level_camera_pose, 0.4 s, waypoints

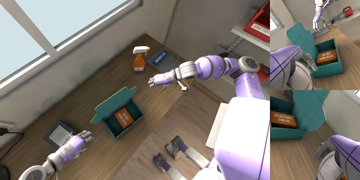R 148 671 308, 0 100 0, -99 0 13, 54, tips 15 13 125, 21 81 125, 4 81 125, -13 82 122. L -214 638 -6, 23 97 11, -50 21 -84, 44, tips 15 -17 124, 21 -76 125, 4 -77 125, -12 -77 121. Base. Camera 1577, 1 92 40, 100 -1 0
R537668327500600500401500513054t500500500i500500500m500500500r500500500 L447660248523597511450521416044t500500500i500500500m500500500r500500500 B500500500

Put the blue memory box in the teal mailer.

R546670368500600500411500545054 L447660249523597511450521416044
